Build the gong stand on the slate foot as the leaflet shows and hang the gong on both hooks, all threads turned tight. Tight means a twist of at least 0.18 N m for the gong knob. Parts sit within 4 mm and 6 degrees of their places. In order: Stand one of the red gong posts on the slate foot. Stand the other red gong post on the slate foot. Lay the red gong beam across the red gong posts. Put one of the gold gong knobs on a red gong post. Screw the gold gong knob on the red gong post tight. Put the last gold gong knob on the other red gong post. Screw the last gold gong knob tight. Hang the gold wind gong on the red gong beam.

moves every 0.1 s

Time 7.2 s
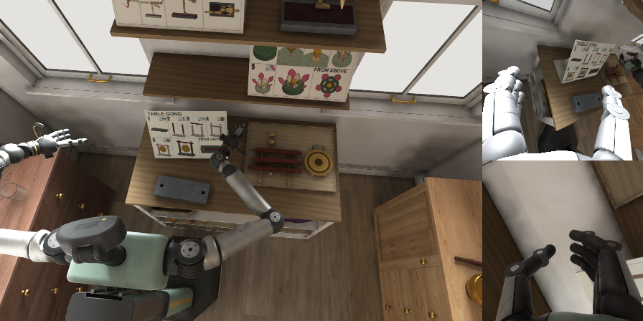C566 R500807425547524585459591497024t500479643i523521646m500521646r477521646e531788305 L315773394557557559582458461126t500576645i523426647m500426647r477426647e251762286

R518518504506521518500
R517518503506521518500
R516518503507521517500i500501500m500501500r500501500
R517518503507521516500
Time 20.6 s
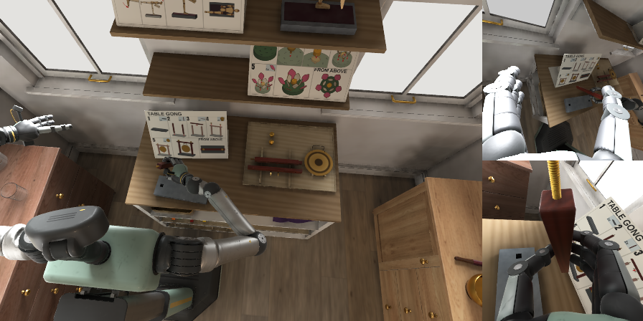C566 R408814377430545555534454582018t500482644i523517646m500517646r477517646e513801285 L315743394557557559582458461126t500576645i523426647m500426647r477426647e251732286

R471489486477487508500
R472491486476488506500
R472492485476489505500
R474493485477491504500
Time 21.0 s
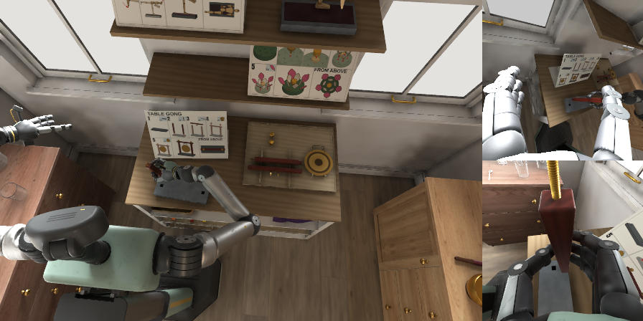C566 R395811370418552524522489597018t500482644i523517646m500517646r477517646e507798304 L315743394557557559582458461126t500576645i523426647m500426647r477426647e251732286

R485495491485494502500
R496497497
hold
hold
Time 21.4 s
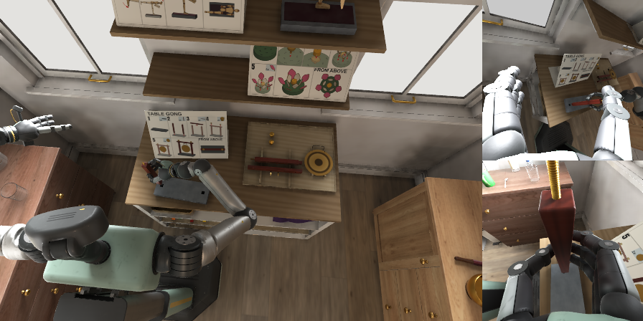C566 R392811368417553517519498598018t500482644i523517646m500517646r477517646e504797310 L315743394557557559582458461126t500576645i523426647m500426647r477426647e251732286

hold
hold
hold
hold
hold
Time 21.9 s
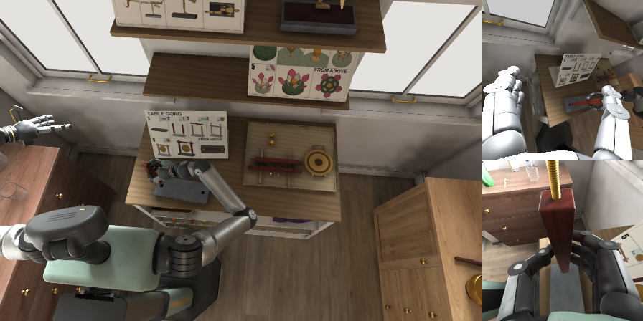C566 R392811368417553517519498598018t500482644i523517646m500517646r477517646e504797310 L315743394557557559582458461126t500576645i523426647m500426647r477426647e251732286

hold
hold
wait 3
R500507498500500501500
R500514498
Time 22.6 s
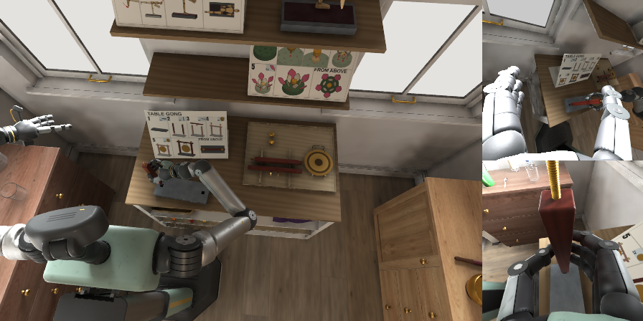C566 R392813368417553517518498598018t500482644i523517646m500517646r477517646e504798309 L315743394557557559582458461126t500576645i523426647m500426647r477426647e251732286

R500517498500499501500
R500516499
R500510498
hold
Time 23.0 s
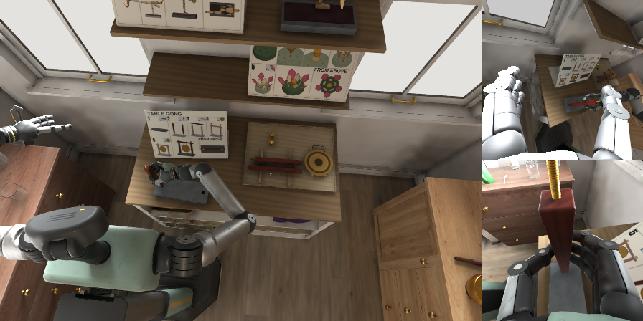C566 R392818368416552516518498598018t500482644i523517646m500517646r477517646e503800307 L315743394557557559582458461126t500576645i523426647m500426647r477426647e251732286

R501499499
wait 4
R501499499500499500500
hold
R501500499
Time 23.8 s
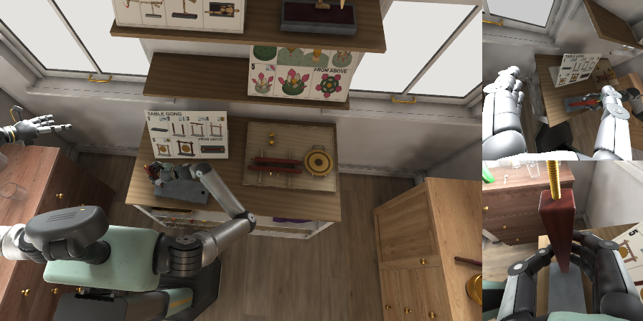C566 R392818368416552515517498599018t500482644i523517646m500517646r477517646e503800307 L315743394557557559582458461126t500576645i523426647m500426647r477426647e251732286

hold
R501501498
R501502498
R501503499
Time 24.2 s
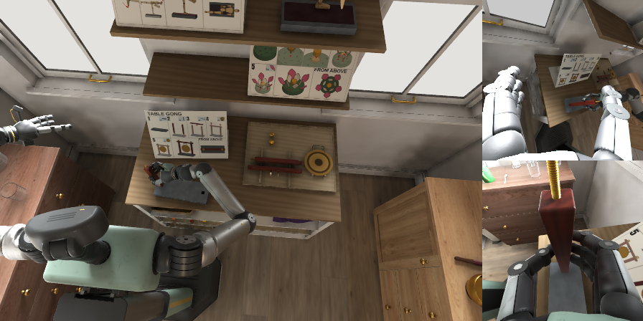C566 R392819368416552515517498599018t500482644i523517646m500517646r477517646e503800307 L315743394557557559582458461126t500576645i523426647m500426647r477426647e251732286

R501503499
hold
hold
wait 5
R501503499
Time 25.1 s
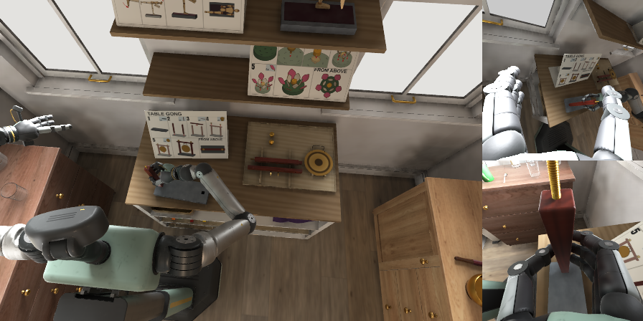C566 R392820368416552515517498599018t500482644i523517646m500517646r477517646e503800306 L315743394557557559582458461126t500576645i523426647m500426647r477426647e251732286

R501507499
R501509499
R501508499
R501505499
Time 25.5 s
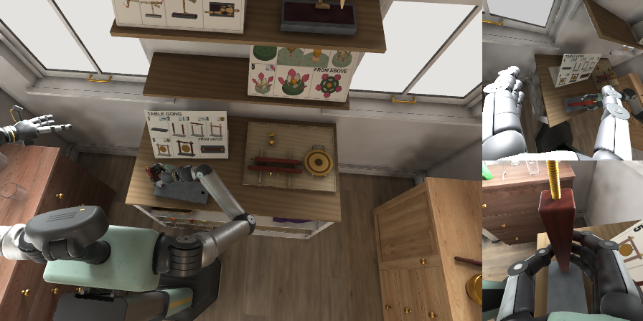C566 R392824368416552515517498599018t500482644i523517646m500517646r477517646e502802305 L315743394557557559582458461126t500576645i523426647m500426647r477426647e251732286

hold
hold
hold
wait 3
Rt500514495i500492497m500492497r500491497
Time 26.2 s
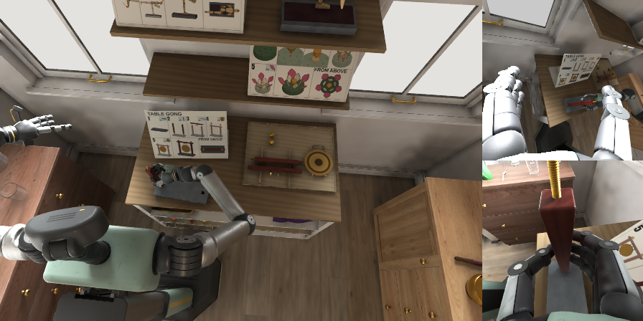C566 R392824368416552515517498599018t500482644i523517646m500517646r477517646e502802305 L315743394557557559582458461126t500576645i523426647m500426647r477426647e251732286

Rt500499500i500499500m500499500r500499500
Ri500501500m500501500r500501500
hold
Rt500500499i500501500m500501500r500501500
